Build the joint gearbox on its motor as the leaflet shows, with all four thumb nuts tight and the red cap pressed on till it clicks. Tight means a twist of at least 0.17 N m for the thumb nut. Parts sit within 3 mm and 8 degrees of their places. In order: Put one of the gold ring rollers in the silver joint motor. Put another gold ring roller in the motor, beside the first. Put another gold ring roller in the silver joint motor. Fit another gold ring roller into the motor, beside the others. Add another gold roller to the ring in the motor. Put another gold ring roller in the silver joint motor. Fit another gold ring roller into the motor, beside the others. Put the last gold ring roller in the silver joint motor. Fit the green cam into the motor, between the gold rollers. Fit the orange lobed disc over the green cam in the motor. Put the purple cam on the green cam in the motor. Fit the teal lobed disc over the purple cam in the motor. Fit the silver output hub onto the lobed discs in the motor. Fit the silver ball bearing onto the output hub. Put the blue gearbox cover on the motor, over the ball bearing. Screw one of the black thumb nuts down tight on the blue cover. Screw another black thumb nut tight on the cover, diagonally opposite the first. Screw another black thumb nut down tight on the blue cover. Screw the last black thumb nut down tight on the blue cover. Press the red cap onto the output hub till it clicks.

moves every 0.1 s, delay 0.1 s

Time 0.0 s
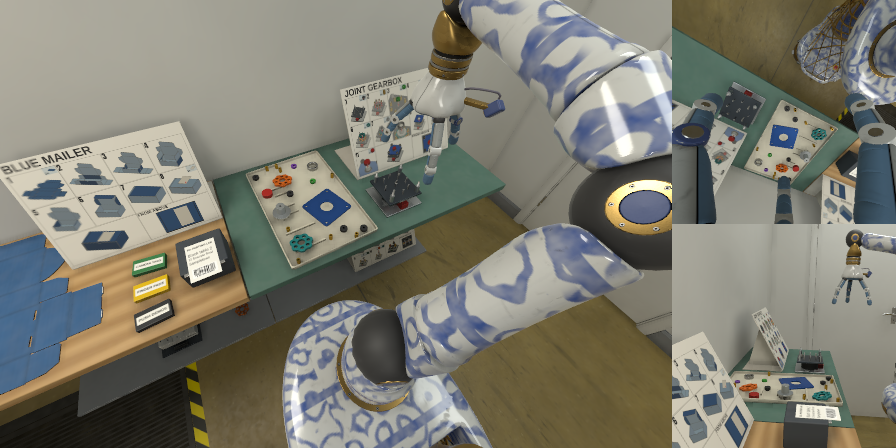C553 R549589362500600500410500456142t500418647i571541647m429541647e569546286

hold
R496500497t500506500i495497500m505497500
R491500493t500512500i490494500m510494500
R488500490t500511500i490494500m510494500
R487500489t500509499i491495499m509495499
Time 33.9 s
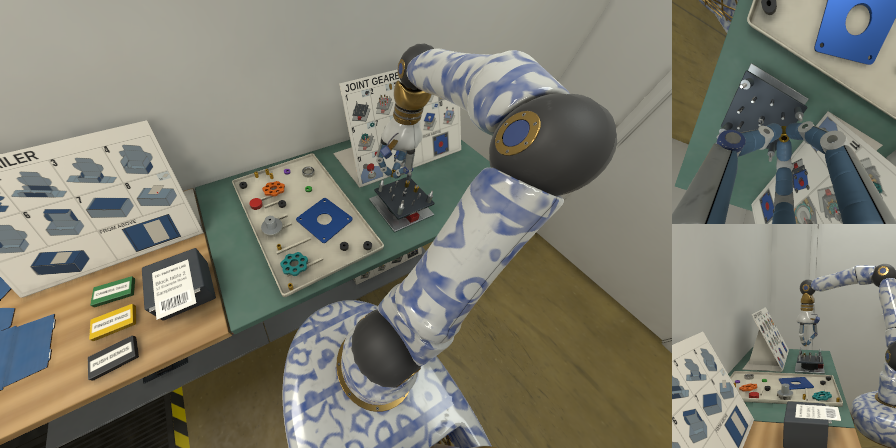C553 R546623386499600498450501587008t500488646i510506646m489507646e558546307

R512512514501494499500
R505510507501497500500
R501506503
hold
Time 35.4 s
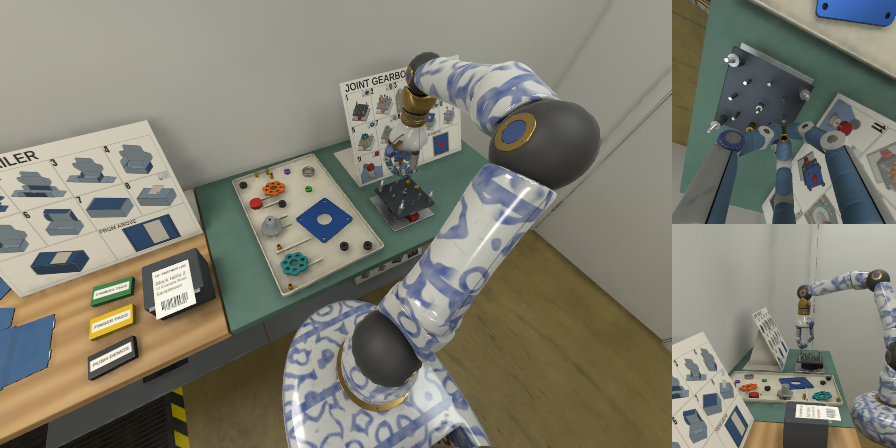C553 R549628390500600499467501594008t500488646i510506646m489507646e560549311

R500504500
R500506500
R500509500m504497498
R500510500
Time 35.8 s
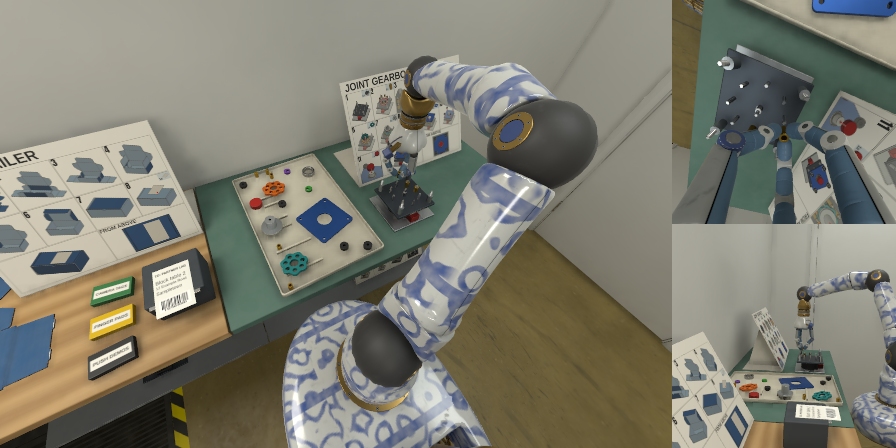C553 R549630390500600499468501595008t500488646i510505646m490507646e560549311

R500509500
R500507500
R500507500
R500508500
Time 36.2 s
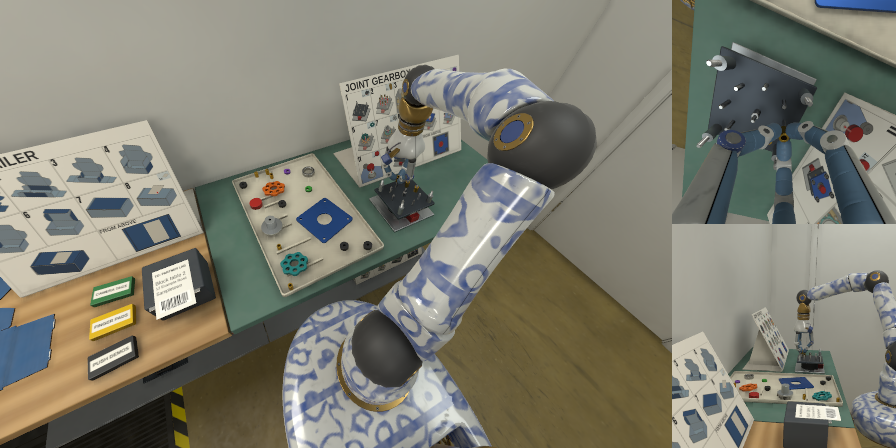C553 R549634390500600499468501595008t500488646i510505646m489506646e561550312

R500509500
R500509500
R500506500
R500504500
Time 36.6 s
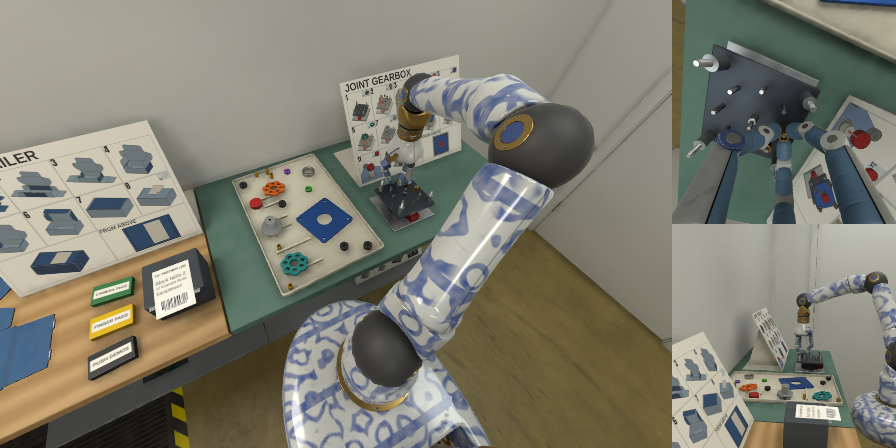C553 R549638390500600499468501595008t500488646i510505646m489506646e562551313

Re498498500
hold
hold
hold
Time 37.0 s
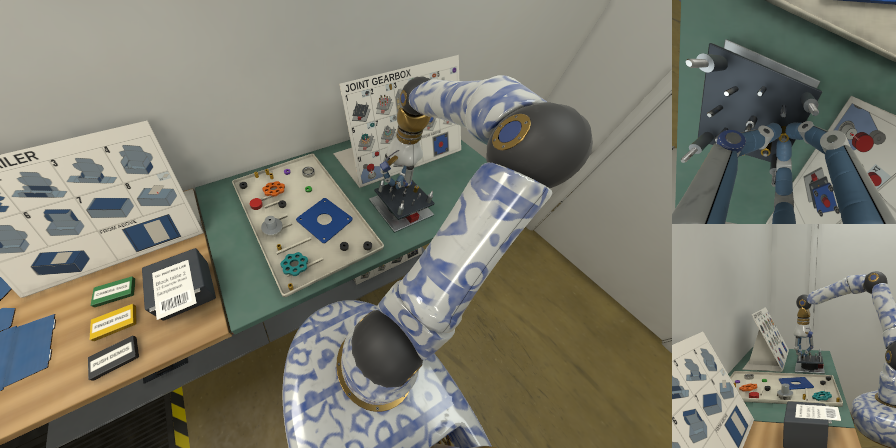C553 R549639390500600499468501595008t500488646i510505646m489506646e562551313

Rt500503499i496498498m503498498
Rt500501499i499499499m501499499
Rt500499500i501500500m499500500
Ri501501500m499501500
Rt500498500i502501500m498501500
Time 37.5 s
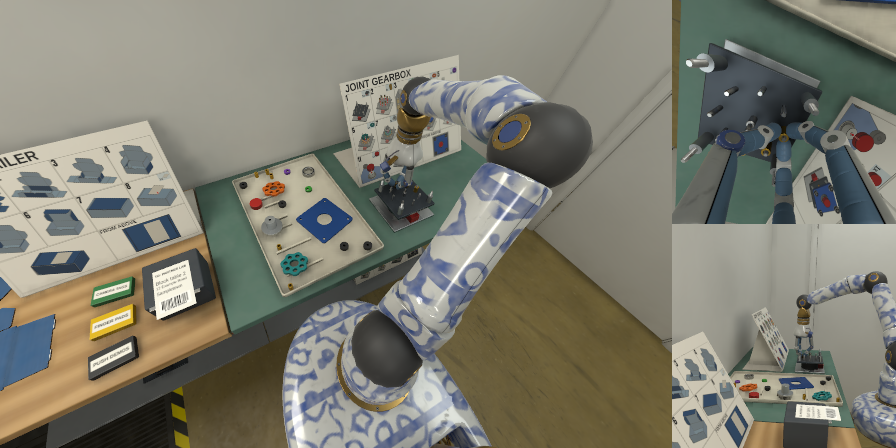C553 R549639390500600499468501595010t500487646i511506646m488507646e562551313

Rt500498500
hold
Rt500499500i502501500
R500499500t500499500
R500495500
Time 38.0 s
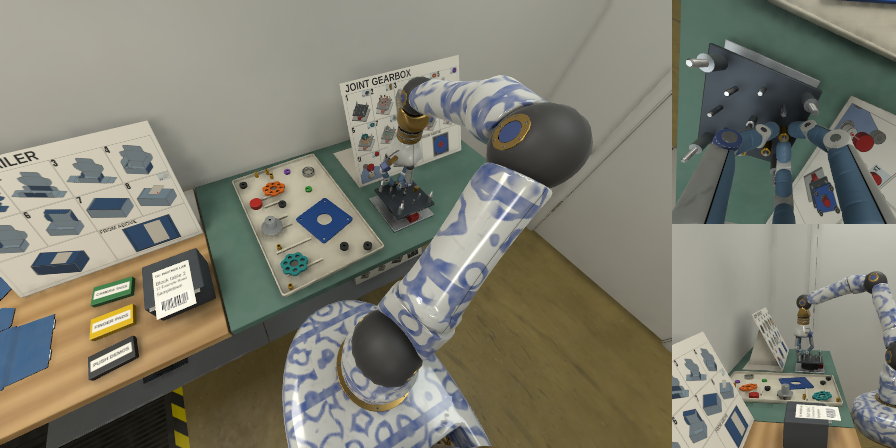C553 R549639390500600499468501595015t500485646i513507646m486508646e562551313

R500490500
R500486499i500501500
R500483499
R500482500
